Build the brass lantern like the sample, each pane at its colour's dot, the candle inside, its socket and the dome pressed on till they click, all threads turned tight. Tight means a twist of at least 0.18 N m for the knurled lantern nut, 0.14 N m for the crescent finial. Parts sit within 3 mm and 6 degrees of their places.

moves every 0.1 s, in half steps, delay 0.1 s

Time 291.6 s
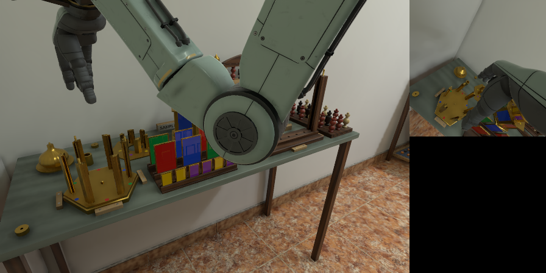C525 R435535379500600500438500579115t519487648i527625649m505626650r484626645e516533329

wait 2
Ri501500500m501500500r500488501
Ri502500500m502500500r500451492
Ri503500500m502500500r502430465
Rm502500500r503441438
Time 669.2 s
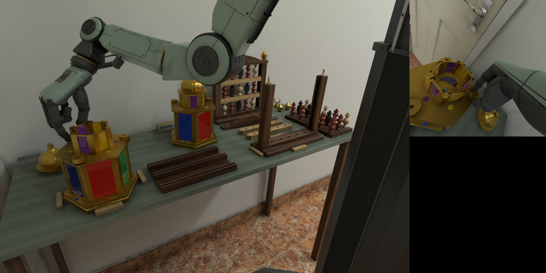C525 R415568396499600499434498425007t514537649i525573651m508554584r487550575e507520383

Rt507509498
Rt505503499i499497499
Rt504497500i499504500
Rt504495500i499505500
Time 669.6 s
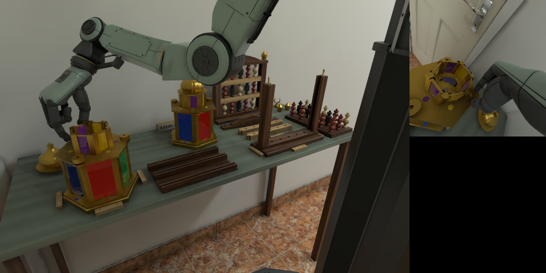C525 R415568396499600499434498425010t516535648i521574650m508554584r487550575e507520383

hold
hold
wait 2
Rm500500501
Rt500501500i500502500m500500503r500499504
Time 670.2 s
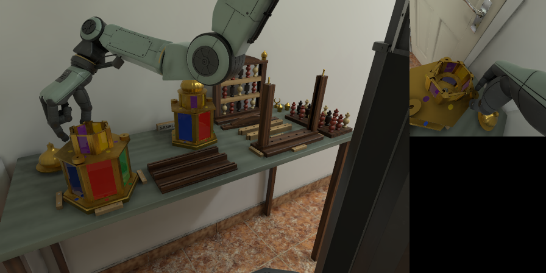C525 R415568396499600499434498425016t520531648i521579650m508554584r487550575e507520383

Rr500498505
Rm499500503
R500490500i499500500
R500480500
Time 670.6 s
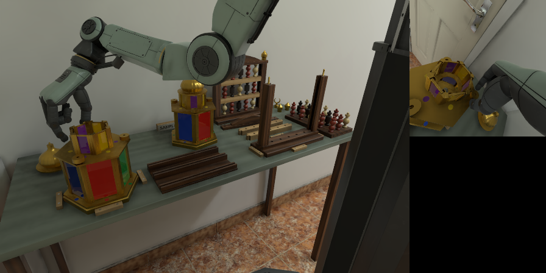C525 R415568396499600499434498425016t520532648i521580650m508554587r487548579e507520383

R500482500m500499501
hold
Rm500499501
Rm500500501
hold
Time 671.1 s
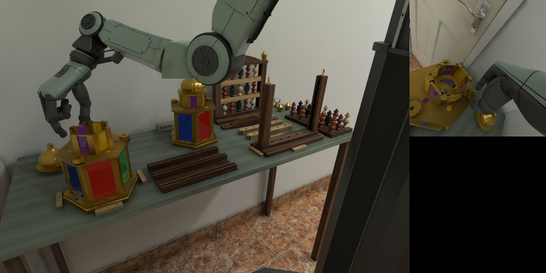C525 R415565396499600499434498425015t520532648i520580650m508552589r487548580e507520383

Rt499496501i500506501m500500504
Rt499484503i500516503m499502521
Rt500473502i506532501m498524547
Rt500464499i506528500m497562554
Rt501473497i505522497m499560535
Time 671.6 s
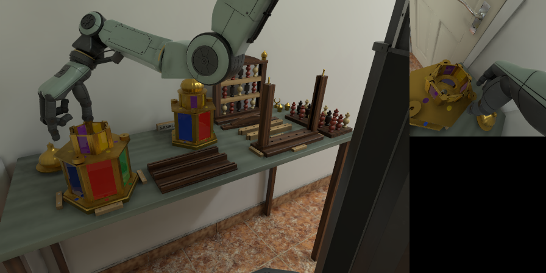C525 R415565396499600499434498425054t519511651i523605653m506564627r487548580e507520383

Ri506515497m502540511
Rt500492498m503519500
Rm502512500
hold
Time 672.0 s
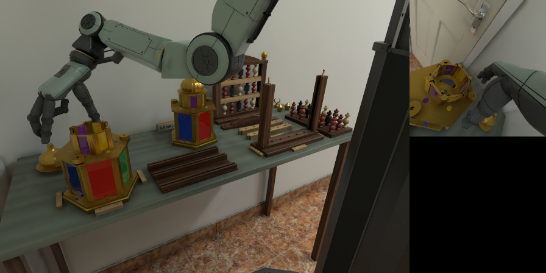C525 R415565396499600499434498425115t520488648i530625649m508620650r487548580e507520383

hold
R500498500500498500500t500501501i500497501m500498500
R500496500500494500500t500505501i500493501m500494500
R500496500500492500500t500508501i500490500m500491500
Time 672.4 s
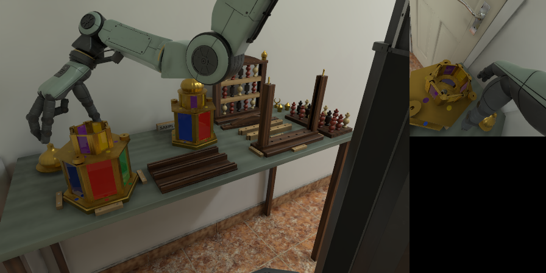C525 R415565396499600499435498424115t519487648i530623650m508624650r487548580e507520383

R500496500500490500500t500511501i500490500m500490500
R502494499501488497500t500510500i500491499m500489500
R502492499501488497500t500507500i500490500m500489500
R502492499502488499500t500504498i500489500m500489500
